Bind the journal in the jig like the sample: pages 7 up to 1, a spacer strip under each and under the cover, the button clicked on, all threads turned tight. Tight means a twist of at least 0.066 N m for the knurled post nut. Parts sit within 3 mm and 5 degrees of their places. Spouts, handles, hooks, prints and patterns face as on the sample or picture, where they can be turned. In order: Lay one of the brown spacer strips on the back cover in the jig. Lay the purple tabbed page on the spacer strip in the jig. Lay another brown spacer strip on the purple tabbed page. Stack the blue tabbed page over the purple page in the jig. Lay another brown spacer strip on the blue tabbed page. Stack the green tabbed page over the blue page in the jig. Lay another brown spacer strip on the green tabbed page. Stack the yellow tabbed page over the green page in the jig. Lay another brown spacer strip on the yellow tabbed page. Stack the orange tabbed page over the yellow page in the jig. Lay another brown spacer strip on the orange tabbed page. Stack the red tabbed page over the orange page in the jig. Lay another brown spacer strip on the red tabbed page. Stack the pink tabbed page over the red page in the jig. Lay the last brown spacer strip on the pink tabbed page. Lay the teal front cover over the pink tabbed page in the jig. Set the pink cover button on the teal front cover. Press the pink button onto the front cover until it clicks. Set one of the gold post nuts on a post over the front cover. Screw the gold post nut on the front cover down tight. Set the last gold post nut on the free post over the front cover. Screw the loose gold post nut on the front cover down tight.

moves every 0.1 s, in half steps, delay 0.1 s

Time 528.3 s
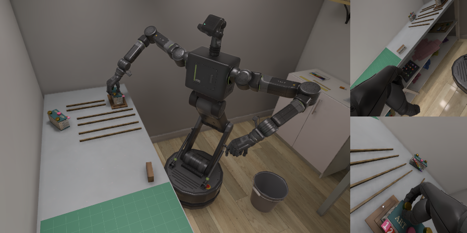C536 R403716606500600499418500443017t515529625i523560625m506562625r489543556l478542551e466627671 L591704457500600500600500505052t515499624i515407625m506456574r491460566l479461560e675632498

R498500499501550498500
R496502498501554498500
R496502498501576498500
R496500498500600500500
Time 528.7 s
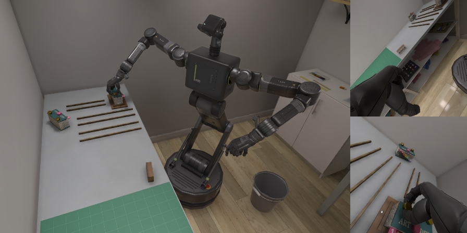C536 R403716606501600499402501481017t515529625i523560625m506562625r489543556l478542551e464631671 L591704458500600500600500505052t515499624i515407625m506456574r491460566l479461560e675632498

R496500498502614501500
R496500500502618501500
R496500500501618498500
R497500501501612498500
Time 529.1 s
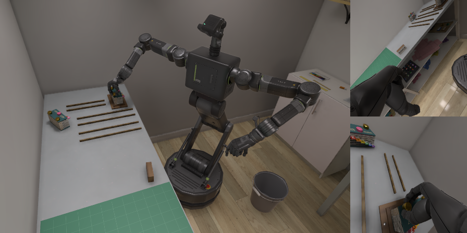C536 R402716606499600499418500557017t515529625i523559625m506561625r489543556l478542551e453640660 L591704457500600500600500505052t515499624i515407625m506456574r491460566l479461560e675632498

R498500499501590498500
R499500497501560498500t501509498i499497499m500494498
R501500498501530498500t500503499i500499499m500498499
R501500498501512498500t500499500i500501500m500501500
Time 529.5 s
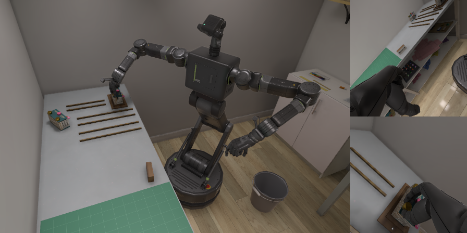C536 R402716607499600499452500588018t515528625i523560625m507562625r489543556l478542551e448645652 L591704457500600500600500505052t515499624i515407625m506456574r491460566l479461560e675632498

Rt500499500i500501500m500501500
Rt500498500i500502500m500502500
Rt500498500i500502500m500502500
Rt500495500i500508500m500505500r500499501l500499501
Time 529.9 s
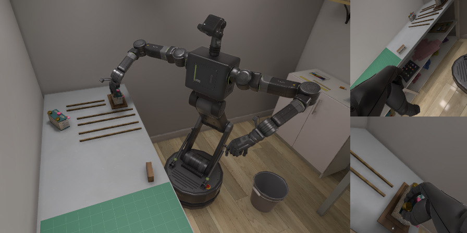C536 R402716606500600499454500589022t515526625i523562625m507565625r489543556l478542551e448645651 L591704457500600500600500505052t515499624i515407625m506456574r491460566l479461560e675632498

Rt500497500i500507500m500505500r500500503
Rt500499500r500499504l501498505
Rm500501500r501497504l501499503
R500498500500496500500r501497504l501499503
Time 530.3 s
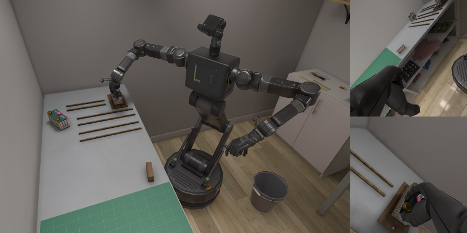C536 R402716606500600499453500588031t515524625i523569625m507569625r490541560l478540555e448645651 L591704457500600500600500505052t515499624i515407625m506456574r491460566l479461560e675632498

R504494502500482500500r500498504l501499504
R507492503500462500500
R506492501500430500500r500500502l500500503
R503496499500404500500r500501501
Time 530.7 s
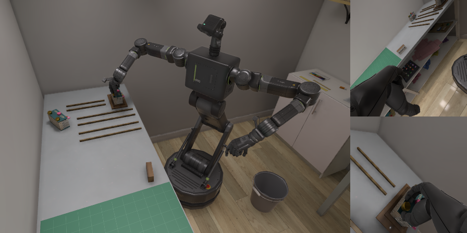C536 R403715607500600499432501573030t515524625i523569625m507569625r490539564l479539558e451642657 L591704457500600500600500505052t515499624i515407625m506456574r491460566l479461560e675632498

R500498500499388502500r500501501e557458571
R500498500499382502500r500501501
R501498498497384501500
R501500498498388499500
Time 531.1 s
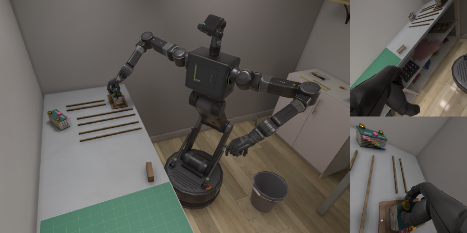C536 R404715607500600500400500503030t515524625i523569625m507569625r490540566l479539559e462634669 L591704458500600500600500505052t515499624i515407625m506456574r491460566l479461560e675632498

R498498499498410499500
R496496498499434502500
R497498496497450501500
R498500499497454501500
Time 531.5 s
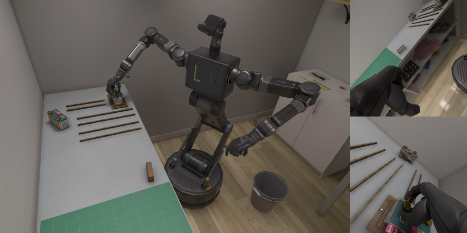C536 R404715607501600500412500452030t515524625i523569625m507569625r490540566l479539559e466627672 L591704457500600500600500505052t515499624i515407625m506456574r491460566l479461560e675632498

R498500499500454500500
R498498499500456500500
R498498499499458502500
R498498499499458502500
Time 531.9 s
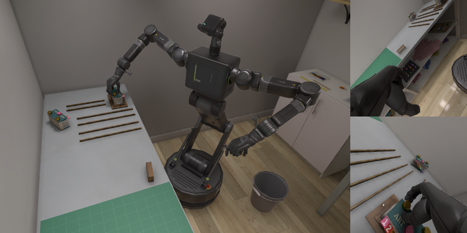C536 R403715607500600500431500428030t515524625i523569625m507569625r490540566l479539559e466625671 L591704457500600500600500505052t515499624i515407625m506456574r491460566l479461560e675632498

R499498497500458500500
R500498496500458500500
R500500496500454500500
R502500496500436500500
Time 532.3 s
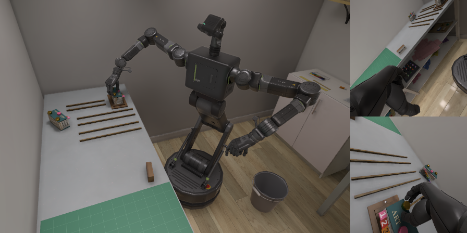C536 R403715607500600500455500411030t515524625i523569625m507569625r490540566l479539559e466632672 L591704458500600500600500505052t515499624i515407625m506456574r491460566l479461560e675632498

R500498496500420500500
R499498497499404502500
R499500497499394502500
R499500497499384502500
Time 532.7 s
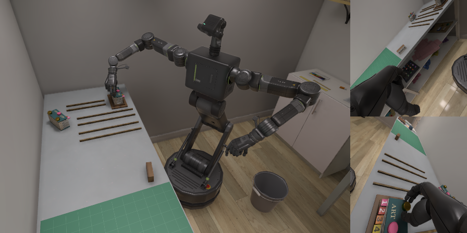C536 R403715607500600499516499401030t515524625i523569625m507569625r490540566l479539559e458639665 L591704458500600500600500505052t515499624i515407625m506456574r491460566l479461560e675632498

R499498497502382501500
R501498498502380501500
R501500498502382501500
R500500500502400501500
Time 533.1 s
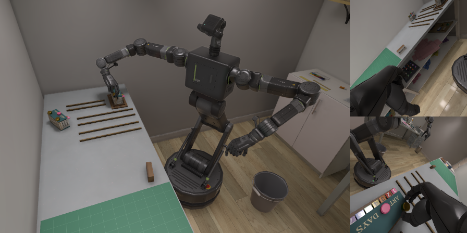C536 R403715607500600498583499444030t515524625i523569625m507569625r490540566l479539559e446645649 L591704457500600500600500505052t515499624i515407625m506456574r491460566l479461560e675632498

R500500500502424501500
R499502502502454501500
R500506500
R500506500503496499500t500507500i500495500m500495500
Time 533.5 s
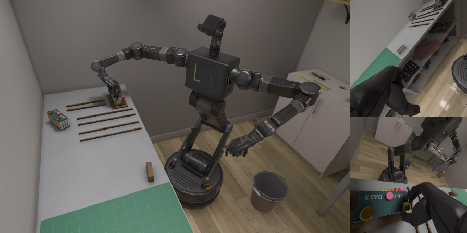C536 R403715607500600498598500479030t515524625i523569625m507569625r490540566l479539559e443647641 L591704457500600500600500505052t515499624i515407625m506456574r491460566l479461560e675632498

hold
Rt500507500i500495500m500495500
R501500498t500501499i500495500m500495500
Ri500495500m500499500
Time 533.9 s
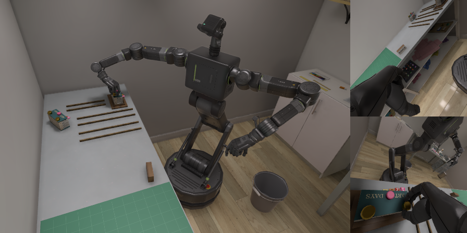C536 R403716607500600499598499479021t515528625i524564626m507564626r490540566l479539559e443647641 L591704457500600500600500505052t515499624i515407625m506456574r491460566l479461560e675632498

Rt500505499i500499500m500499499
Rt501511498i500499499m500498499r500500499
Rt501515497i499497499m499495498r500500497l501500497
Rt501515496i499495498m499494498
Rr500500497
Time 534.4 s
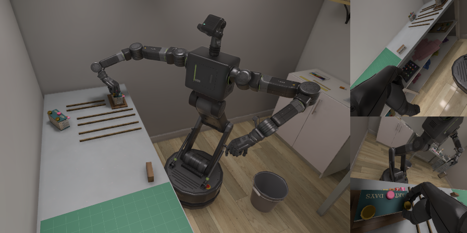C536 R403716607500600499598499478018t515530625i524563626m506563625r490540563l479539557e443648641 L591704457500600500600500505052t515499624i515407625m506456574r491460566l479461560e675632498

Rt501513496r500500497l501500498
Rl500500498
Rr500500497l500500498
R503498499500502500500t501509498i499496499m500496498l500500498
R501498498502518501500r500501497l500501498
R501498498502538501500t501510497l500501498
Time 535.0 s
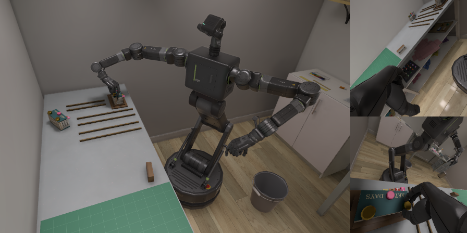C536 R403716607500600500597500475018t515530625i523563625m506563625r491540559l479540553e443647641 L591704457500600500600500505052t515499624i515407625m506456574r491460566l479461560e675632498

R501498498502570501500t500510498
R501500498499596502500r499501499l500501499
R503500499499612502500
R503498499498616499500
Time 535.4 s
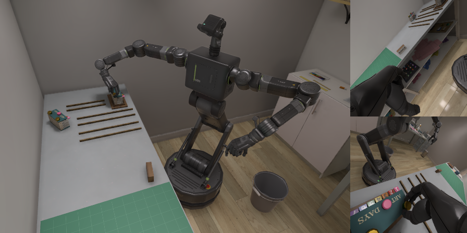C536 R403716607499600501565501424018t514530625i523563625m506564625r490541557l478541552e449644654 L591704458500600500600500505052t515499624i515407625m506456574r491460566l479461560e675632498

R501498498498620499500t501511497m500495499r500501499l500501499e563468587
R501500498498618499500t502513496i500495498m500494498
R501500498499608502500r500502499
R501500498500596500500
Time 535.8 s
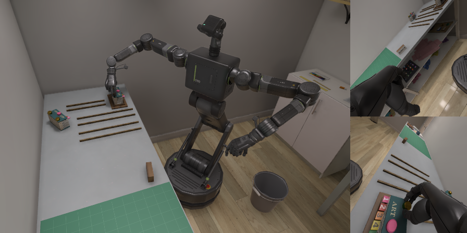C536 R404716607500600501490501400018t514531624i524563625m506564625r490543556l478542551e462637669 L591704458500600500600500505052t515499624i515407625m506456574r491460566l479461560e675633498

R499500497500580500500e532468526
R499500497500562500500
R499500497499548502500
R499500497500542500500t501508498i499496499m500495498
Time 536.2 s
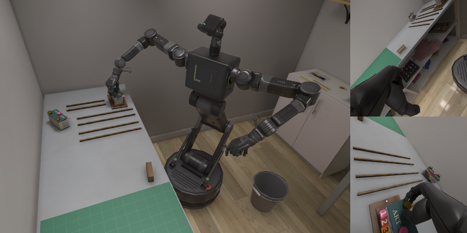C536 R404716607500600500446500416018t515531624i524563625m506564625r490543556l478542551e466630672 L591704458500600500600500505052t515499624i515407625m506456574r491460566l479461560e675632498

R499500497500540500500
R501500498500540500500
R501500498500540500500e500482496
R501500498501544498500
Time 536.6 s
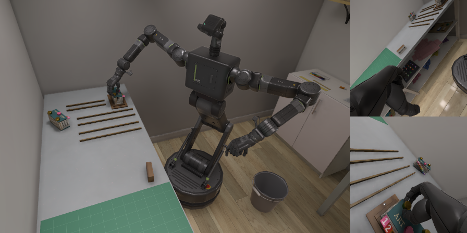C536 R404716607499600500425500433018t514531624i524563625m506564625r490543556l478542551e465624670 L591704457500600500600500505052t515499624i515407625m506456574r491460566l479461560e675632498

R499500497500546500500t502510498i499495499m500494498
R499500497500548500500m500493498
R499500497500548500500t502512497i499494499
R499500497500558500500
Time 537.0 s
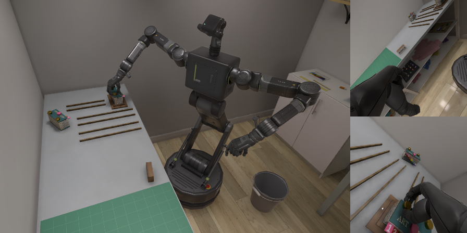C536 R404716606500600500408500460018t515531625i524563625m507564625r490543556l478542551e465628671 L591704458500600500600500505052t515499624i515407625m506456574r491460566l479461560e675632498

R499502497500584500500i499494498m500492497
R497502496500606500500
R497500496500616500500
R496500498500618500500
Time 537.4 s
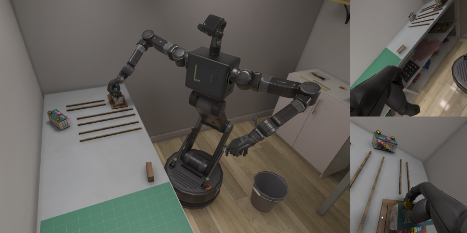C536 R404716606499600500403499526018t515531625i524563625m507564625r490543556l478542551e458636665 L591704457500600500600500505052t515499624i515407625m506456574r491460566l479461560e675632498

R498500499501618498500
R499500497501606498500
R501500498501582498500
R501500498501552498500t501507498i499497499m499496499
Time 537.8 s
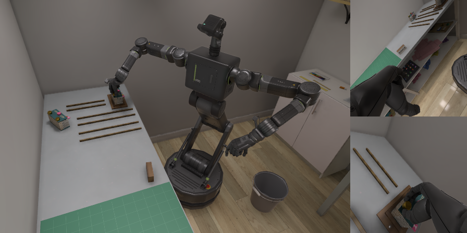C536 R403716606499600500444500583018t515531625i524563625m507564625r490543556l478542551e449644653 L591704457500600500600500505052t515499624i515407625m506456574r491460566l479461560e675632498

R501500498501524498500t500501500i500499500m500499500
Rt500499500i500501500m500501500
Rt500499500i500501500m500502500
Rt500498500i500502500m500502500
R499500497500500500500t500497500i500502500m500502500
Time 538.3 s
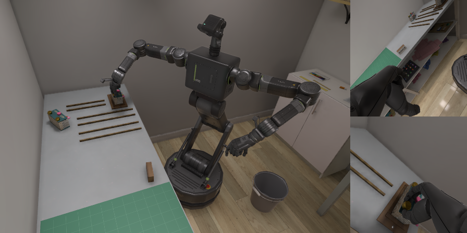C536 R403716606500600500453500588021t515529625i524565625m507566626r490543556l478542551e448646651 L591704457500600500600500505052t515499624i515407625m506456574r491460566l479461560e675632498

Rt500495500i500505500m500504500r500498502l500499502
Rm500502500r500499503l500499503
R500498500i500502500r500498507l501498506
Rr500500505l501499504
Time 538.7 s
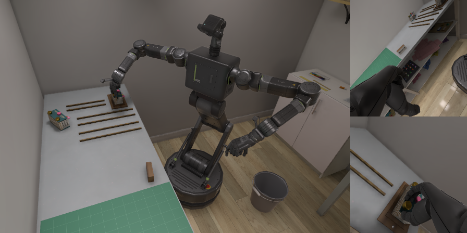C536 R403716606499600500453500588030t515524625i524569625m507569626r490542558l478541553e447646651 L591704457500600500600500505052t515499624i515407625m506456574r491460566l479461560e675632498

R500496500500494500500r500500502l500500503
R500492500500478500500r500500502l500500502
R499490502500452500500
R499494502500420500500r500500502
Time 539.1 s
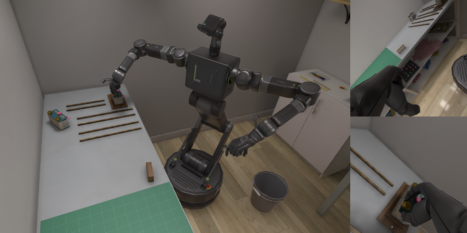C536 R403715606499600500445500583030t515524625i524569625m507569626r490541563l478540557e449644654 L591704457500600500600500505052t515499624i515407625m506456574r491460566l479461560e675632498

R499498502500396500500r500500502l501500501
R502498501500386500500e558452570
R501498498500382500500r500499501
R501498498498386499500r500499501l500499501
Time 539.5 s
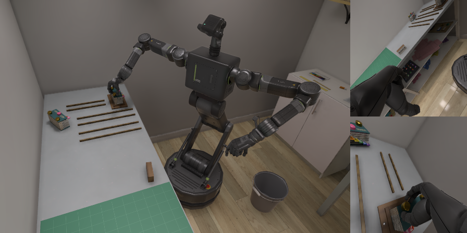C536 R403715607500600500404500527030t515524625i524569625m507569626r490541565l479540559e460634667 L591704458500600500600500505052t515499624i515407625m506456574r491460566l479461560e675632498

R501500498500394500500
R498498499499416502500
R496498498497438501500
R498500499498450499500
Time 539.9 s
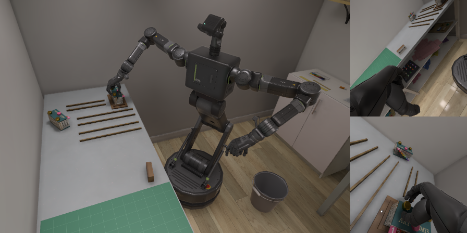C536 R404715607499600501408500461030t515524625i524569625m507569626r490540566l479539560e466627672 L591704458500600500600500505052t515499624i515407625m506456574r491460566l479461560e675632498

R498500499500454500500
R499500497500454500500
R498498499500458500500
R498498499500460500500
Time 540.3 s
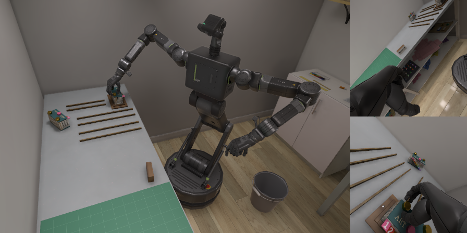C536 R404715607500600500425500434030t515524625i524569625m507569626r490540566l479539560e465623670 L591704458500600500600500505052t515499624i515407625m506456574r491460566l479461560e675632498

R498498499500460500500e507534514
R500498496500460500500
R500498496500460500500
R501500498500456500500
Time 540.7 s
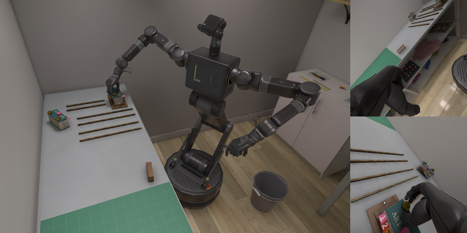C536 R403715607499600500445500416030t515524625i524569625m507569626r490540566l479539560e466629672 L591704458500600500600500505052t515499624i515407625m506456574r491460566l479461560e675632498

R499500497500438500500
R500500496500420500500
R500498496500404500500
R499498497500392500500
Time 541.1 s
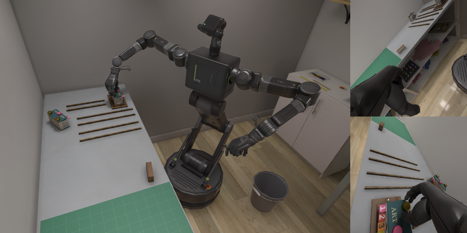C536 R404715607500600500488500401030t515524625i524569625m507569626r490540566l479539560e461637668 L591704458500600500600500505052t515499624i515407625m506456574r491460566l479461560e675632498

R499498497500384500500
R499498497502382501500
R501500498502382501500
R500500500502382501500
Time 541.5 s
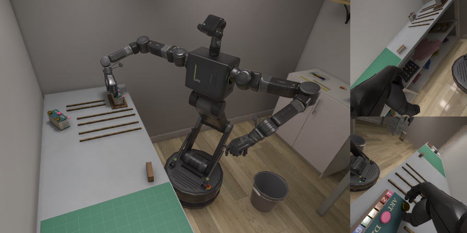C536 R403715606499600499563500422030t515524625i524569625m507569626r490540566l479539560e448644653 L591704458500600500600500505052t515499624i515407625m506456574r491460566l479461560e675632498

R500500500503398499500
R500500500503424499500e474508443
R500502500504456502500
R500506500502480501500
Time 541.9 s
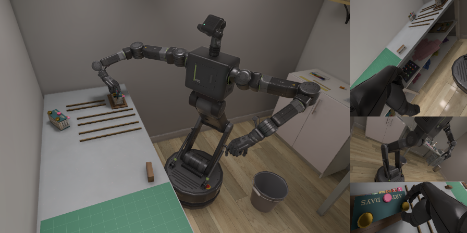C536 R403715606500600499597500475030t515524625i524569625m507569626r490540566l479539560e443646641 L591704457500600500600500505052t515499624i515407625m506456574r491460566l479461560e675632498

R502508501t500507500i500495500m500494500
hold
Rt500507500i500495500m500494500
Rt500501499i500495500m500494499
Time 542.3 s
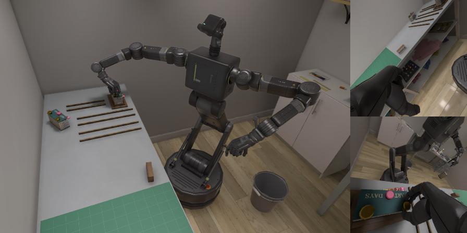C536 R403716607500600500598500479021t514528625i524565625m507564626r490540566l479539560e443647641 L591704457500600500600500505052t515499624i515407625m506456574r491460566l479461560e675632498

Ri500495500m500494499
Rt501505499i499500500m499498499
Rt501511498i499499499m499498499r500500499l500500499
Rt502516497i499498499m499497499r500500497l501500497
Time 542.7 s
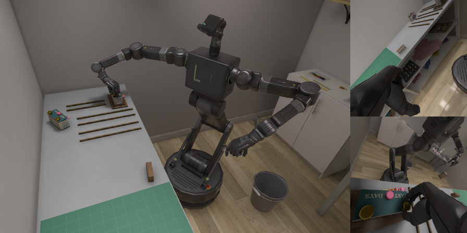C536 R403716607500600500598500479020t514527625i524562626m506561626r490540566l479539560e443647641 L591704457500600500600500505052t515499624i515407625m506456574r491460566l479461560e675632498

Rt501515496i499495498m500495497
Ri499494498m500494497r500500497l501501497
Rr500500497l501501497
hold
